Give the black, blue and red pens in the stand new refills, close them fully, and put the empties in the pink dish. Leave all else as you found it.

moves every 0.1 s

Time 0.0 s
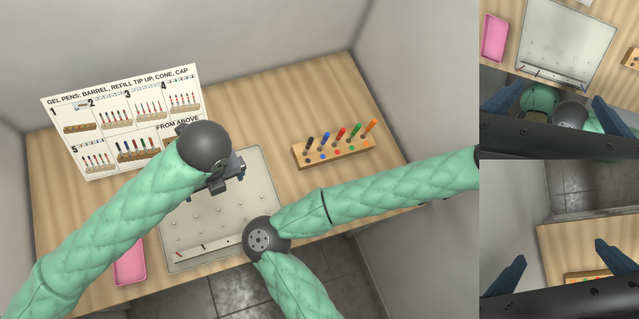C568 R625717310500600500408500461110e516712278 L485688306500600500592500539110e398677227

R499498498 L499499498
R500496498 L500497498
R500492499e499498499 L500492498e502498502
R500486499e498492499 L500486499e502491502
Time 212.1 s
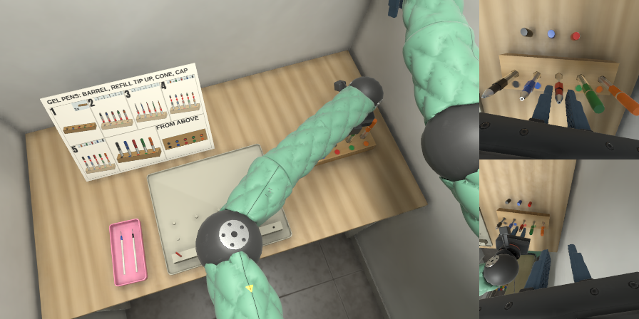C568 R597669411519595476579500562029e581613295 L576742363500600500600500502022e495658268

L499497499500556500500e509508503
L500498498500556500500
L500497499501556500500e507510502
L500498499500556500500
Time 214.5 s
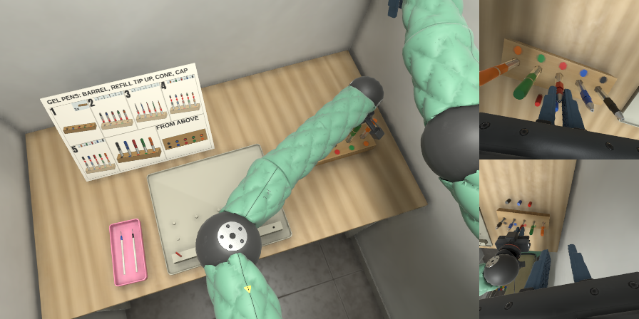C568 R597668411519595476579500562029e581614295 L576741363500600500412500452011e495659268

L500498498500445500500e508507502
L500499498500444500500
L500498499500444500500e510506503
L500498499500445500500
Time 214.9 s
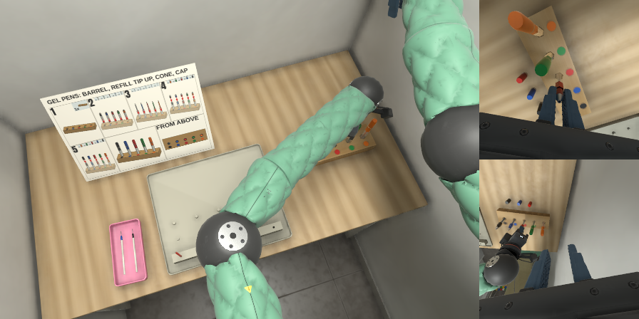C568 R597668411519595476579500562029e581614295 L576741363500600499476499403011e495659268

L500498498500444500500e509505503
L500499498501445500500
L499498499501445500500e508506503
L499498499500445499500
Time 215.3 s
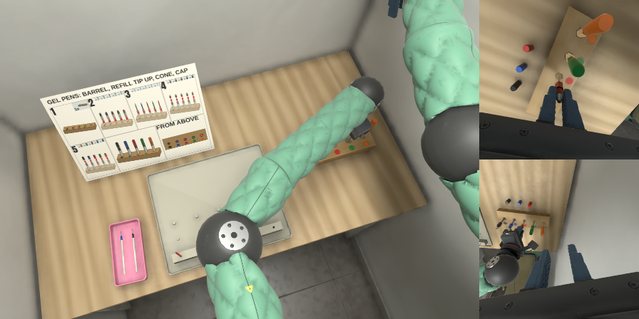C568 R597668411519595476579500562029e581614295 L576741363500600500556500417011e495658268

L500498499500444499500e509506503
L500498499500444500500
L500498499501444500500e507506502
L499498498501445500500e506504502
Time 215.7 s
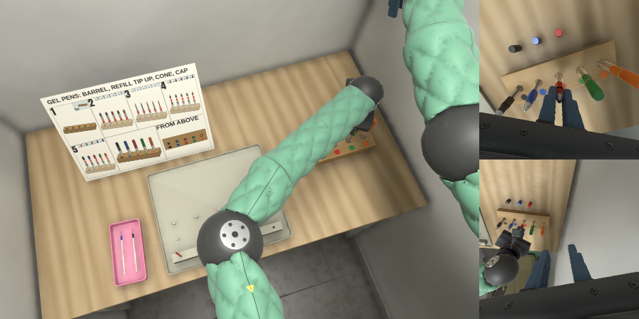C568 R597669411519595476579500562029e581614295 L576741363500600500599500485011e496658268

L499498499500444500500
L499498499500444500500e508506502
L500499498501444500500
L500498498501444500500e508505503
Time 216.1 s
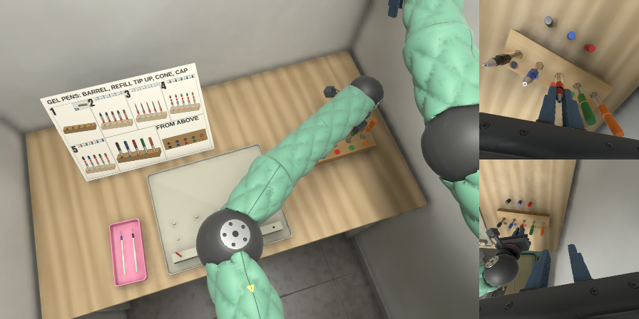C568 R597668411519595476579500562029e581614295 L576741363500600500578500563011e495657268

L499498499500443500500
L499498499500444500500e509504503
L499498499501449500500
L499498499501467500500
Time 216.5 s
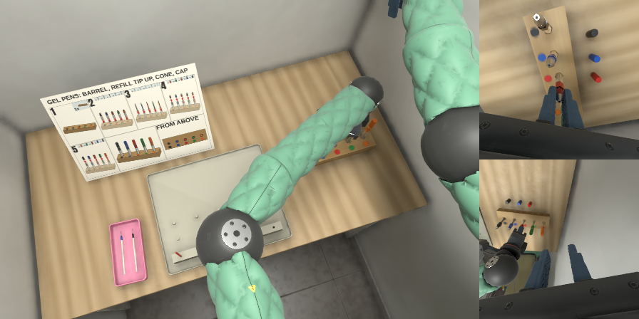C568 R597669411519595475579500562029e582615295 L576741363500600500508500600011e496655268

L499498499500487500500
hold
hold
L499498498501500500514
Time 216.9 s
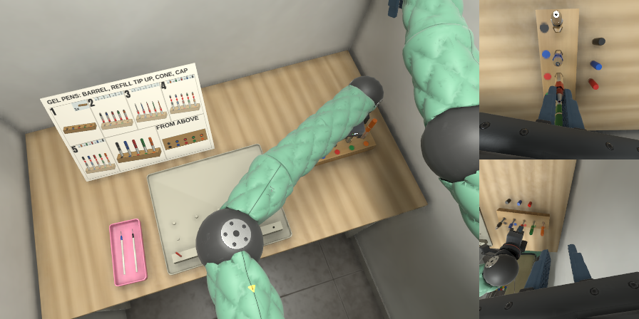C568 R597668411519595476579500562029e582614295 L576741363500600500497500600011e496656268

L499498498500500500511
hold
hold
L500498499501504501500
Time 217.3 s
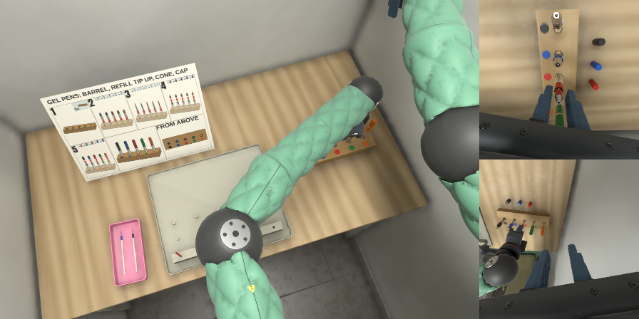C568 R597668411519595476579500562029e582614295 L576741363500600500497500600022e496656268

L500498499501523500500
L500498498500544500500e507512502
L499499498500553500500e507511502
L500498499500555500500
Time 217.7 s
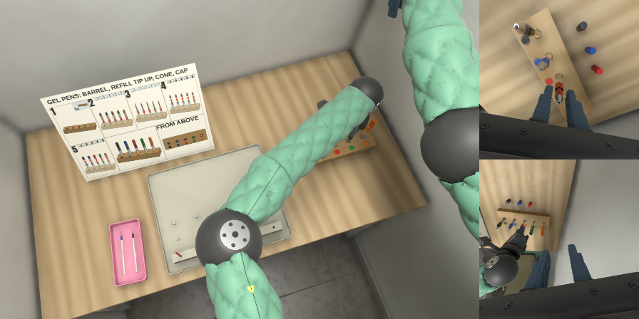C568 R597669411519595475579500562029e582615295 L576741363500600500548500588022e495657268

L500498499500557500500e508510502
L500499498500556500500
L500498498500556500500e507509501
L499498498500556500500
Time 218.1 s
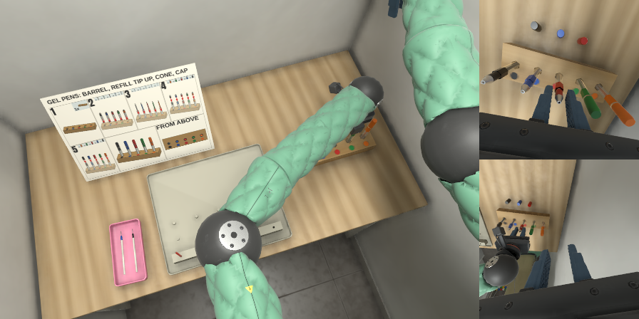C568 R597668411519595476579500562029e582615295 L576741363500600500597500522022e495658268

L500498499500555500500e510509503
L500499499500556500500
L500498499500556500500e509508502
L499499498500555500500
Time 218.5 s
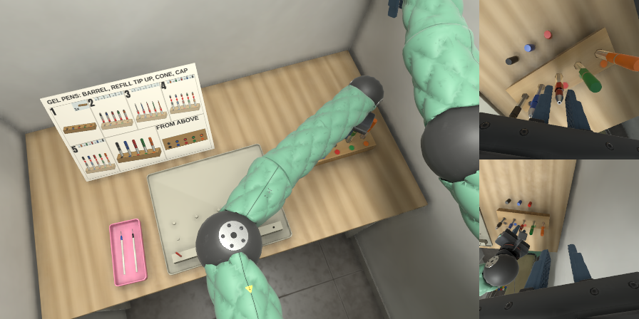C568 R597669411519595476579500562029e582614295 L576741363500600499583500444022e495658268

L500498498501556500500e507509502
L500499498500557500500
L499497499500556500500e507508501
L499498498500556500500
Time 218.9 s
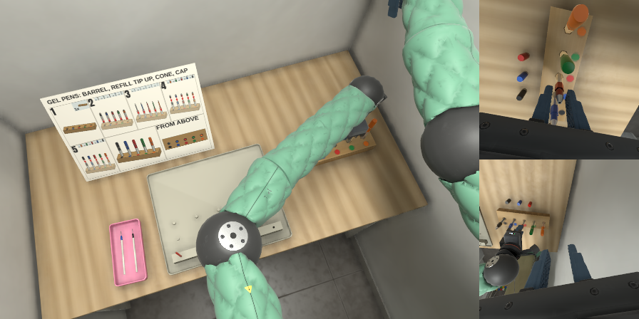C568 R597668411519595476579500562029e582614295 L576741363500600499514499401022e495659268

L499498498501556500500e508506503
L500499498500556500500
L500497499500557500500
L500499498500556500500e508509502
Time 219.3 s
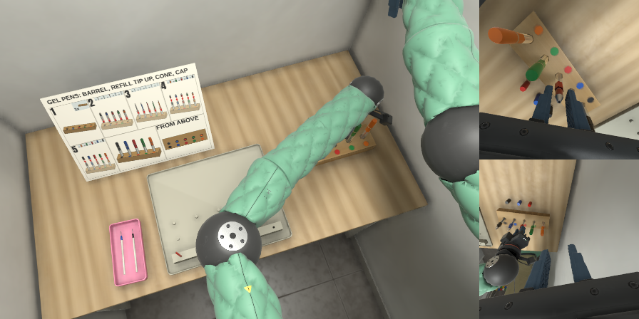C568 R597668411519595476579500562029e581614295 L576741363500600499436499423022e495660268

L499498499501556500500
L500498499501556500500e507508502
L500498499500556500500
L500497499500552500478e510507503
